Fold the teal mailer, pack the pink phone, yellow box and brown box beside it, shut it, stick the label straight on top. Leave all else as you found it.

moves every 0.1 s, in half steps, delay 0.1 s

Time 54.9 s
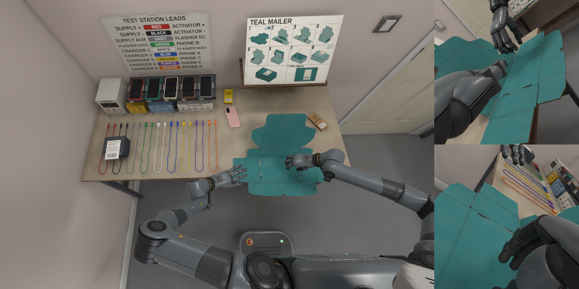C567 R595762330494600502403494525033t517523623i526572625m506573624r485576621e686686268 L514759309526595514416530454027t558397574i533360600m506347602r478356597e456652244

R499508510500494497500 L557508436499492504500
R499508507 L539506454
R499504504499498499500 L525504469499498501500
R499502504499498499500 L522504480497500500500
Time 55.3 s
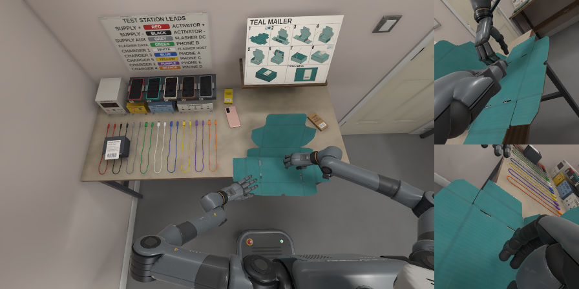C567 R595764332496600502402495521040t517519624i526574625m506575624r485576621e683687271 L525761295523596514418527450027t558397574i533360600m506347602r478356597e454655235

R499502504e496500504 L527506481e497536466
R500504503500498500500e496502501 L517504486500498500500e497548443
L508504483
R500502500501498499500 L510502484501498501500
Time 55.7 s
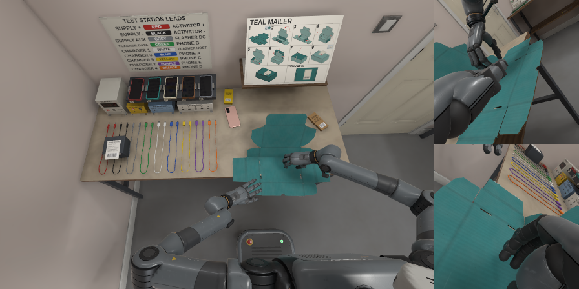C567 R595765333496600501402496519040t517519624i526574625m506575624r485576621e682687272 L530762291523596513418526449027t558397574i533360600m506347602r478356597e453662227

R500502503 L513502487500498503500
R499502504 L511504486i500501500
R499502504499498499500 L514504486500498500500i500497496
R500508506499496499500 L534510469499496501500e516554443
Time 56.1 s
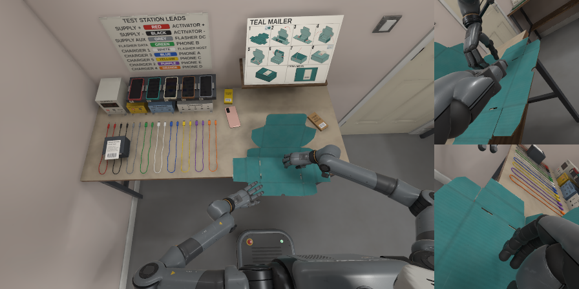C567 R595765333497600501402497518040t517519624i526574625m506575624r485576621e681687272 L532762288522597513418525448027t558397574i533361601m506347602r478356597e454669217

R497512509500494497500 L560522441497494503500
R497516509500492497500 L571530430499492504500
R499516507500492497500 L576532434499492504500
R500518508 L574536444499494504500i500501500
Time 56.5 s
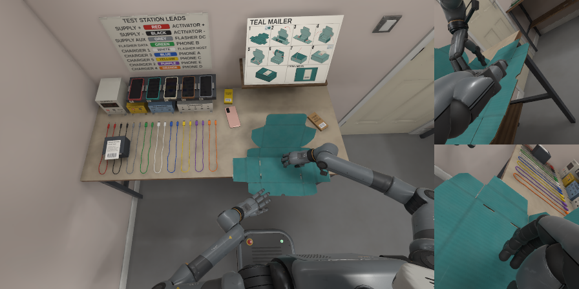C567 R594767335499600500401498514040t517519624i526574625m506575624r485576621e678688274 L543766278519597513420523445027t558397574i533360600m506347602r478356597e461685200

R499520510500496497500 L570540457499496501500i500497496
R499522507 L563542470500496500500
R499522504 L558544478
R499520501500498500500 L552548487500500500500
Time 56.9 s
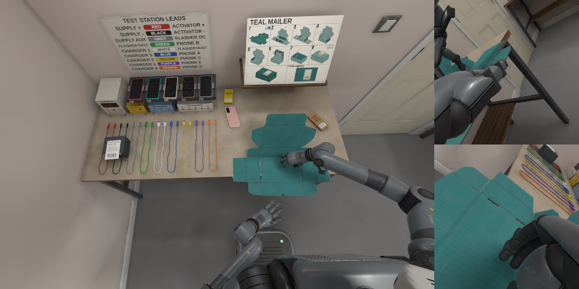C567 R594772336500600500401500510040t517519624i526574625m506575624r485576621e675690276 L557775269517598513422521441027t558397574i533361601m506347602r478356597e478701186

R500520500 L549556495
R501522501 L542562502i500501500
R500524500 L538568507i500497496
R501524499 L524554507
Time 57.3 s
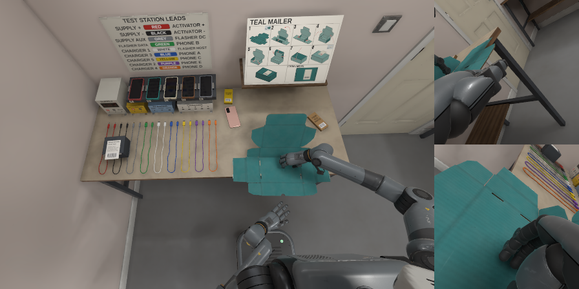C567 R594775336500600500400500510040t517518624i526574625m506575624r485576621e673692276 L568787267517598513422521441027t558397574i533361601m506347602r478356597e490710185

Ri500502500 L511524506
hold
Rt499502500 Li500501500
Rt499503500i500503500
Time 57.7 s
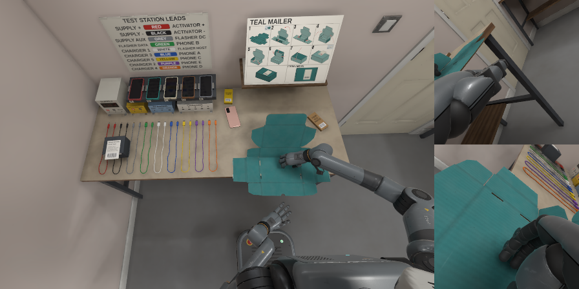C567 R594776336500600501400500510041t517517624i526573624m506575624r485576621e672692276 L571794268517598513422521441027t558397574i533360600m506347602r478356597e494714187

Li500497496
L499500504
Rt499503500i500503501 L499500507
L497500509
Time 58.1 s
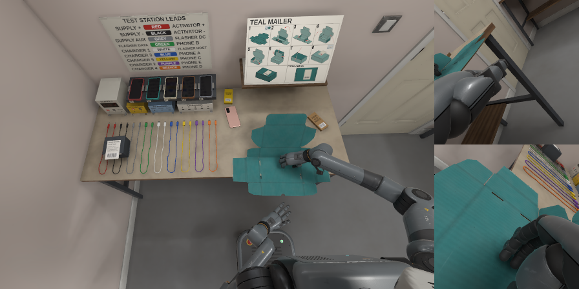C567 R594776336501600500400501510041t517517623i526574624m506575624r485576621e672692276 L571794268517598513422521441027t558397574i533361601m506347602r478356597e494714187

Rt499504500
Ri500504501
hold
L507502510
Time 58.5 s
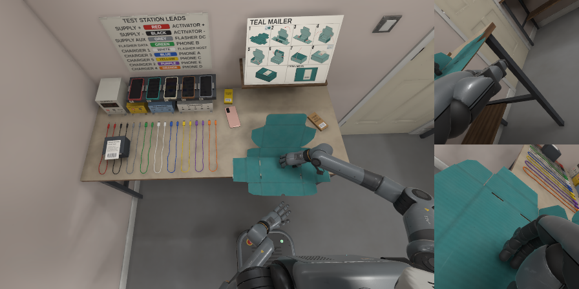C567 R594776336500600501400500510041t517518623i526574625m506575624r485576621e672692276 L571793268517598513422521441027t558397574i533360601m506347602r478356597e493714188

Rt499504500 L531510531
L550514552
Ri500504501 L543506556
Rt499505500 L524490544
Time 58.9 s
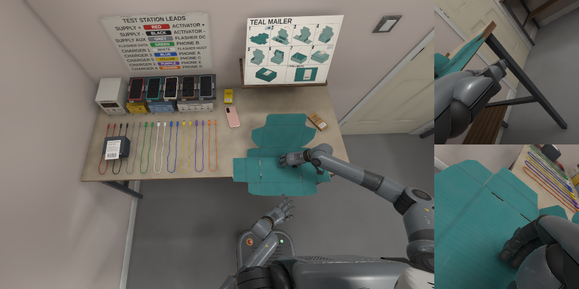C567 R594776336500600501400500510040t517518624i526574625m506575624r485576621e672692276 L578795275517598513422521441027t558397574i533360600m506347602r478356597e499718192

Ri500504501 L509462525
L502440513
L500432517r500499499
L500436528500500500500r500499498
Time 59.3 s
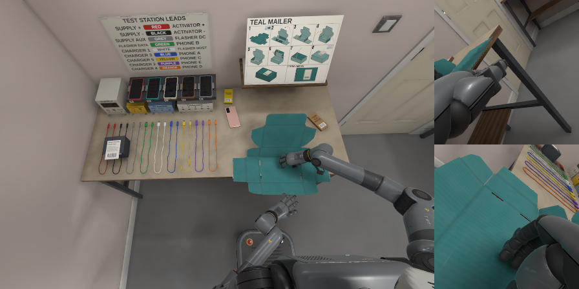C567 R594775336500600501400500510040t517518624i526574625m506575624r485576621e672692276 L580786279516598512422521441027t558397574i533360600m506347602r478358600e500720195

Ri500505500 L500442545r500498498
Rt498504500 L501452559e499510535
L501468568r500496495
L501486574i500501500r499493491
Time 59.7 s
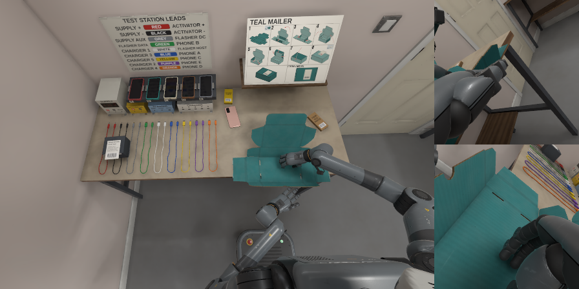C567 R594776336500600501400500510040t517519624i526576625m506575624r485576621e672692276 L580776288516598512422520441027t558397574i533360600m506347602r479361603e498721200

R501524499499500501500 L501504576i500497496r499492490
Ri500503500 L501516574r499493492
L499524558
L498524540r500497496
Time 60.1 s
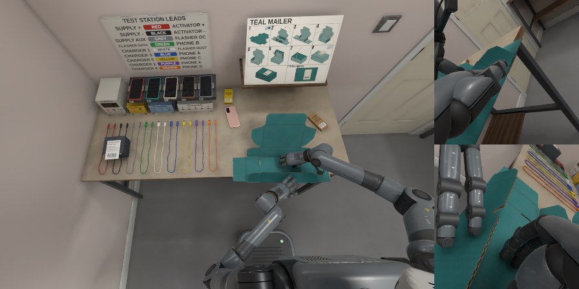C567 R594776336501600500401501510040t516519624i526576624m506575624r485576621e672692276 L580776301517598513422521442027t558397574i533360601m506347602r478355595e499723213

Rt500503499i500502501 L497516523r500497497
Li500501500r500498497
Ri500501501 Li500497496
Lr500501502
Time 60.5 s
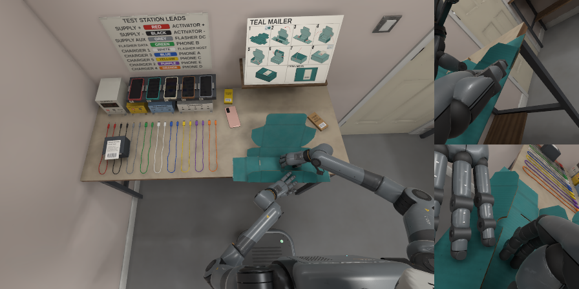C567 R594776336500600501401500510041t516518623i526576625m506575624r485576621e672692276 L580778304517597514422522442026t558397574i533362602m506347602r478351591e499724216

L499508507r500501501
Lr500501501
R503522500 L497504500r500503503
R503518500 L497488472i500501500
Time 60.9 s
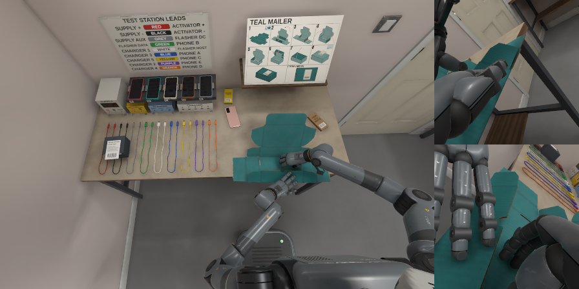C567 R594776336500600501401500510041t516518623i526575625m506575624r485576621e672692276 L580778304517597515422523442027t558397574i533360600m506347602r478351591e499724216

R503514500t501504500 L498478442i500497496r501505506
R501512499i500501500 L499488421r501505506
L495504417r501505506
L487512425
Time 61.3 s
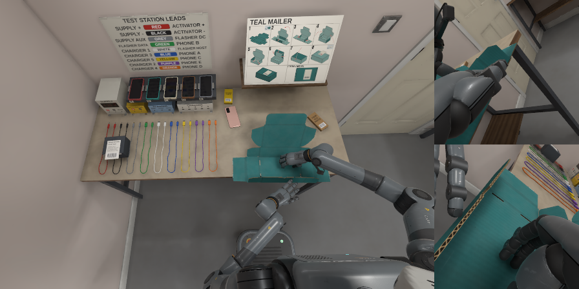C567 R594776336500600500400500510040t516519623i526576625m506575624r485576621e673692276 L580775291517598513422522441027t558397574i533360600m506347602r478356597e498722206

L473508439i500501500r500499500
L443490455i500497496
Ri500499500 L415472473
Rt501503500 L399466488
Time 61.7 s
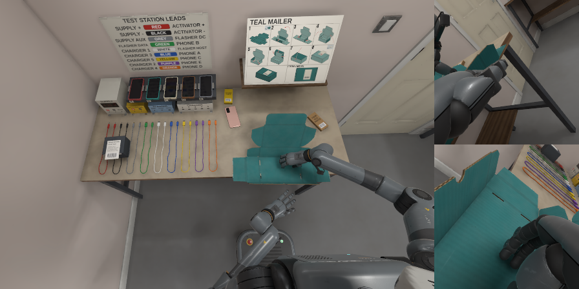C567 R594776336500600500400500510040t517519623i526576625m506575624r485576621e673692276 L571774279517598513422521441027t558397574i533361601m506347602r478356597e492715193

L395470504e412428504
Rt501503500 L397478519500502497500
Rt501503500 L400484531501504496500i500501500
Ri500499500 L399486541503506494500
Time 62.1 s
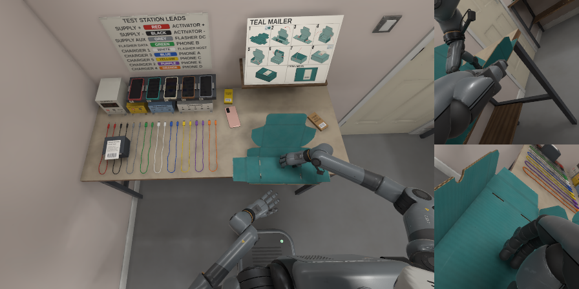C567 R594776336500600500400500510040t516519623i526576625m506575624r485576621e673692276 L549768280518597513422523442027t558397574i533360600m506347602r478356597e472699194

L407488543504508496500i500497496
Rt501503501i500498501 L434492536
L463496523501502499500
L480500514
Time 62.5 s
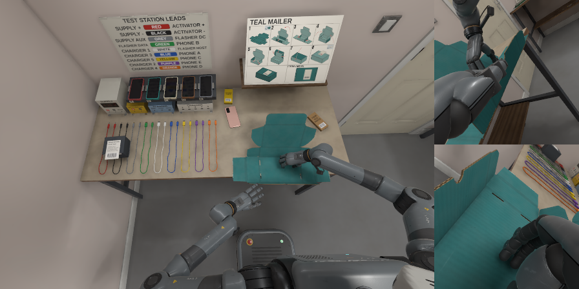C567 R594775336500600500400500510041t516518624i526575625m506575624r485576621e673692276 L533766287522596515420526446027t558397574i533361601m506347602r478356597e456678211

Ri500499500 L482500516499502499500
L489500514500504497500
Rt501503499i500499499 L485500516
L475500517i500501500e498440571
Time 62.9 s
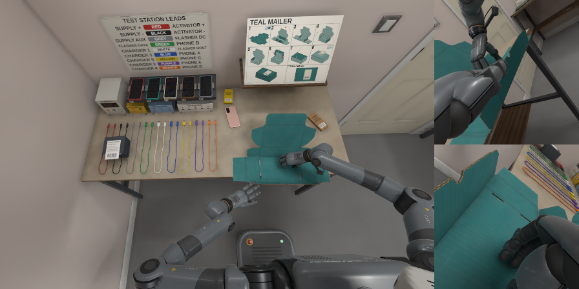C567 R594775336500600500400500510040t517518624i526575625m506575624r485576621e673692276 L530765290524596515419528448027t558397574i533360600m506347602r478356597e454669221

L472498517500500500500i500497496e501446562
L471498524501502499500e503462545
L465500539501506496500e508482547
L457500558503508494500
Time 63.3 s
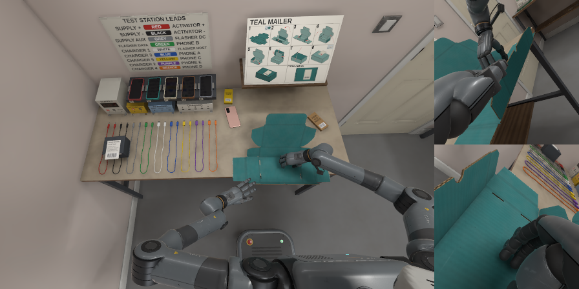C567 R594775336500600500400500510040t517519624i526576625m506575624r485576621e673692276 L523765295525596516419530449027t558397574i533360601m506347602r478356597e454659233

Rt502503499 L463498572503508494500
L470496588503508494500i500501500
Ri500498500 L475492599503506494500i500497496
Rt501502500 L478490605501506496500
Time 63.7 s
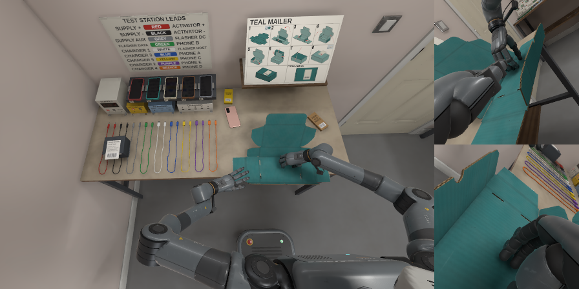C567 R594776336500600500400500510039t517519623i526575624m506575624r485576621e672692276 L516764311530594517418534454026t558397574i533362602m506347602r478356597e456658244

L481490608501504496500
L488496606501502496500
Rt500502501i500499500 L494504603501502499500e542530566
L500512600i500501500e550534569
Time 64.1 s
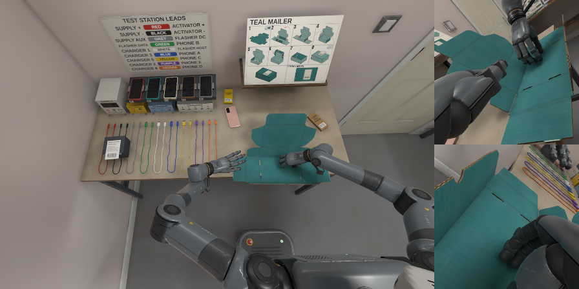C567 R594776336500600500400500510039t517519623i526575625m506575624r485576621e672692276 L512763334533593517418537457027t558397574i533360600m506347602r478356597e463662258

Rt500501501 L504520602i500497496e561544569
L506522588
L505512549
Ri500501500
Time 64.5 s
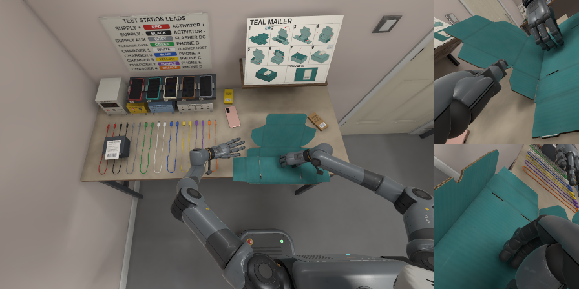C567 R594775337500600500401500510038t518520624i526574625m506575624r485576621e673692276 L513766353534593516417537458027t558397574i533360600m506347602r478356597e475671273

Rt499499500 Li500501500
hold
Rt499498500 Li500497496
hold
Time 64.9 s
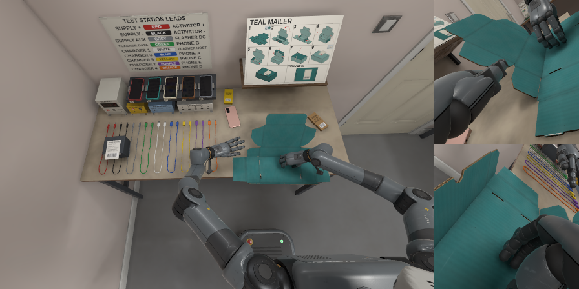C567 R594776336501600500401501510038t517520624i526574624m506575624r485576621e673692276 L513766353533593517417537458026t558397574i533363603m506347602r478356597e476672273

Rt499498500 L501504501
Ri500502500 L500504500
hold
Rt499497500
Ri500502501
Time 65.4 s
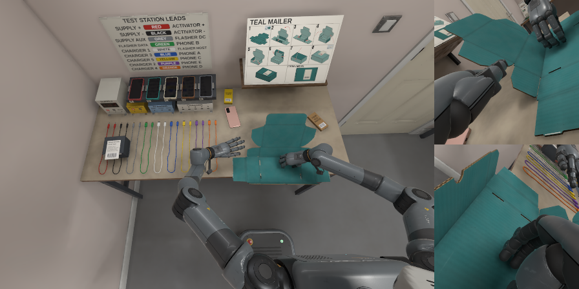C567 R594776336500600500401500510039t517519623i526575624m506575624r485576621e673692276 L513767353533593517417537458027t558397574i533360601m506347602r478356597e476672273

hold
Lt500501502i500497497m500503503
Lt499507509i499506506m500542524r502518514
Lt494514515i498515513m500593511r507570521
Ri500503500 Lt485519517i498521516m500604466r509601487
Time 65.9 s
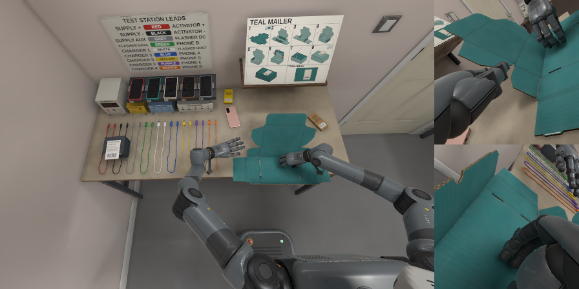C567 R594776336500600500400500510039t517519623i526574625m506575624r485576621e673692276 L513767353533593517417537458016t558401579i532364604m506372620r479367608e476672273

Rt499497500 Lt481518512i498521512m500567443r506581449
Rt499497501 Lt485510505i499513506m500520453r502536443
Ri500503501 Lt491506501i499505501r500505469
Rt499496501 Lt496503501i500504501m500499493
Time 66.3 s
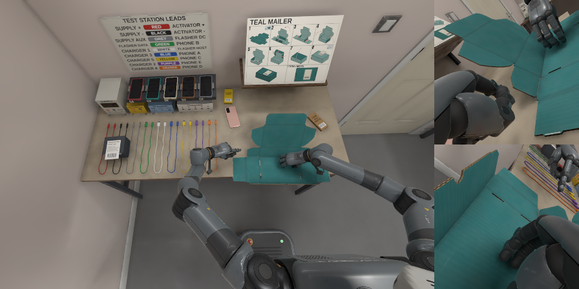C567 R594776336500600500401500510039t517519623i526575625m506575624r485576621e673692276 L513767353533593517417537458000t538419594i529391622m506460569r487463565e476672273

L501502504t499502500i500498499r500500497
Ri500503500 L517520528t499501501
L540544556t499501500i501495498
L573554549
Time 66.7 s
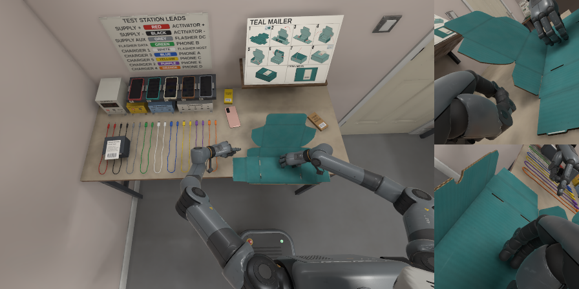C567 R594775336500600500401500510040t517519624i526575625m506575624r485576621e673692276 L515769356533593517417537458000t536422595i529394623m506459565r487463559e479675275

L591548522i500496498
L568536494
Ri500501500 L529520476
Rt498495500i500499500 L498508462
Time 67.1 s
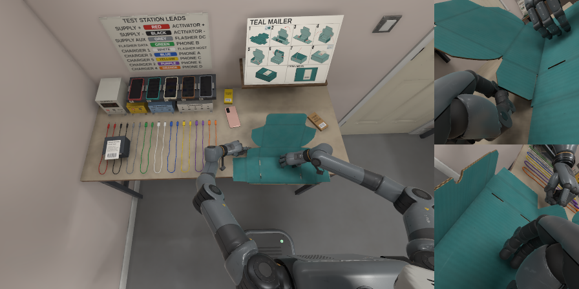C567 R594775336500600500401500510040t517519624i526577625m506575624r485576621e673692276 L529778359533593517417537457000t535423595i529394623m506459565r487463559e491685279

L490502448501498499500i500496497
L494496441500496500500i501495497e439468468
L505490441500496500500i501495496e446468467
L521486445500496500500
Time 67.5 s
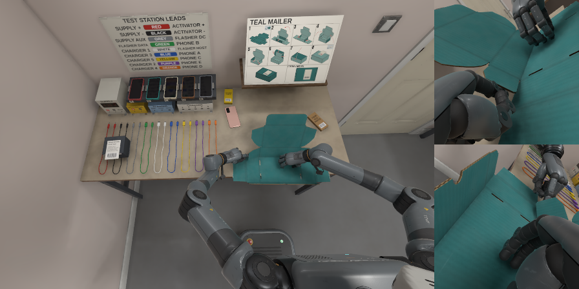C567 R593776336500600500401500510041t517518623i526576625m506575624r485576621e673692276 L528778348532593518418537456000t535423595i529393623m506459565r487463559e480680273

Rt498497501i500499500 L533488449499496499500i501496496
L546488461499494499500i500496496
L554488477500492500500i500499497
L561492490500492500500
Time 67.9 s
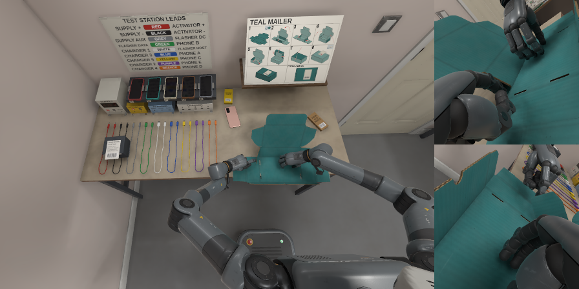C567 R593775336500600500401500510041t516518624i526575625m506575624r485576621e672692276 L536775338532593519421537452000t535423595i530389619m506459565r487463559e471678265

Rt499497500 L564498498500490500500i500498498
L562504508500486500500i500498500
L555508518500486500500
L534508517500490500500
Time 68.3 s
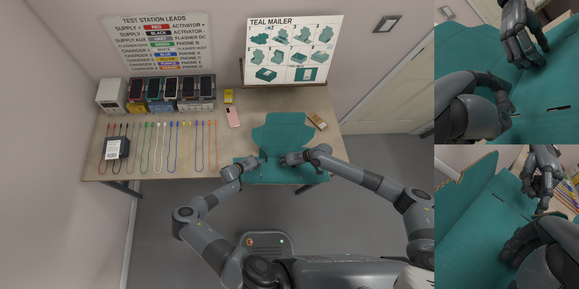C567 R593775336500600500401500510040t516518624i526575625m506575624r485576621e672692276 L549774338530593522425537445000t535423595i530389617m506459565r487463559e471686259

L513504510i500500501
Li500500501
Li500500501
Ri500499500
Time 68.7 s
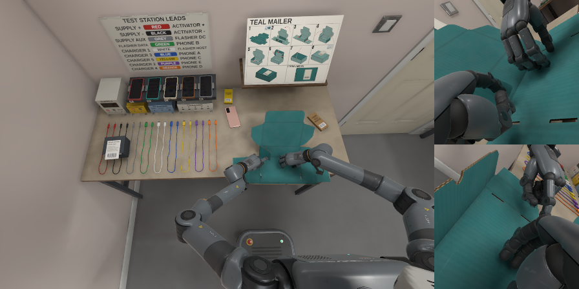C567 R593775336500600500401500510040t516518624i526575625m506575624r485576621e672692276 L551774340530593523427538443000t535423595i530389618m506459565r487463559e474692257

L477496495500506500500i500501501
Rt500497500 L446486484500512500500i500501501
L419486491500514500500i500501501
L414496502499514499500i500501501
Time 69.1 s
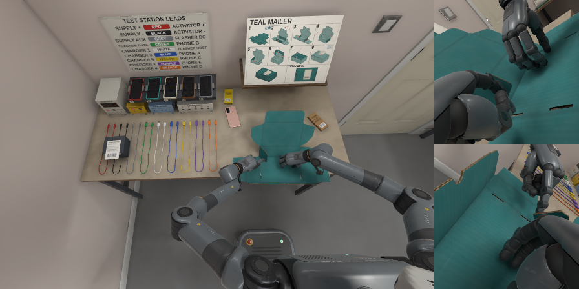C567 R593776336500600500400500510040t516518623i526575625m506575624r485576621e672692276 L544773338531593522424538448000t535423595i530389620m506459565r487463559e471685259

L420500513497512500500
Ri500499500 L437502516
L459492505493496499500
L479478487486484497500
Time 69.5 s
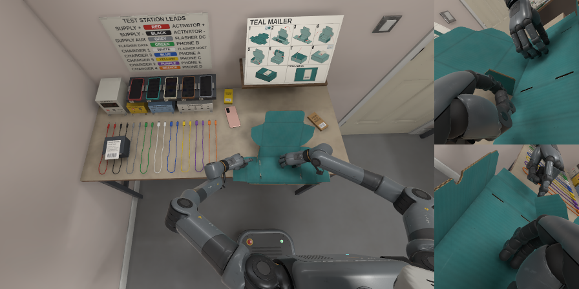C567 R593776336500600500400500510041t517518623i526575625m506575624r485576621e672692276 L529773339532593519421537452000t535423595i530390620m506459565r487463559e470674265

Rt500498501 L491466477482476496500
L497460475480472495500
L501458473480470495500
L504460473479468493500
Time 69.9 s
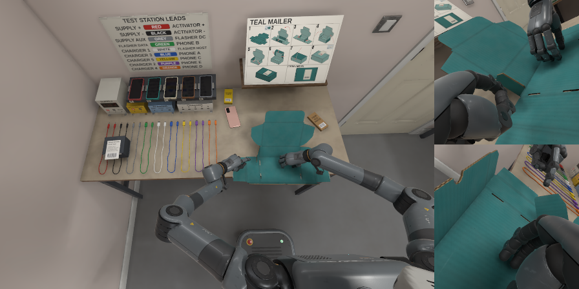C567 R593775336500600500400500510040t517519624i526575625m506575624r485576621e672692276 L527765334533594512433533434000t535423595i530390620m506459565r487463559e464669259

L510464473480470492500
L512470476480472492500
L514476477480472492500
L514478480483472489500
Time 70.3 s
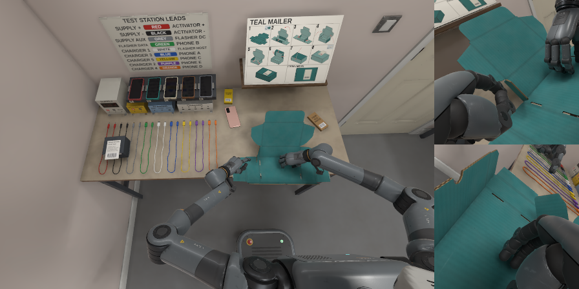C567 R593775336500600500400500510040t517519624i526575625m506575624r485576621e672692276 L529757328536593506451524416000t535423595i530390620m506459565r487463559e458671244

Rt499497500 L515482484486472486500
L518486484487472482500
L522490486488472480500
L525492486488472480500
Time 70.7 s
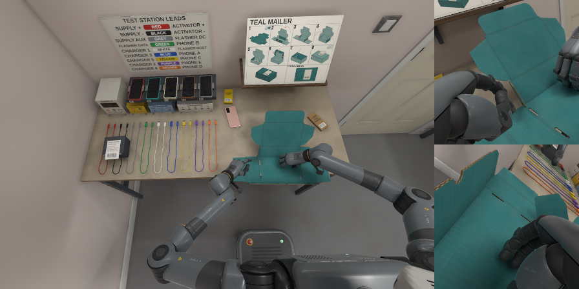C567 R593776336500600500400500510040t517518624i526574625m506575624r485576621e672692276 L533753324546589504472519406000t535423595i530390620m506459565r487463559e458682230

L528496486490474479500
L530498487491474477500
Ri500501500 L520500494494482486500
hold
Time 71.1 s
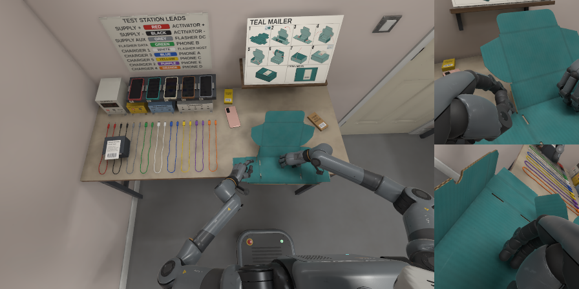C567 R593776336500600500401500510040t517518624i526574625m506575624r485576621e672692276 L539751320558581508493515401000t535423595i530390620m506459565r487463559e464695218

hold
L501502501500500500500
hold
hold
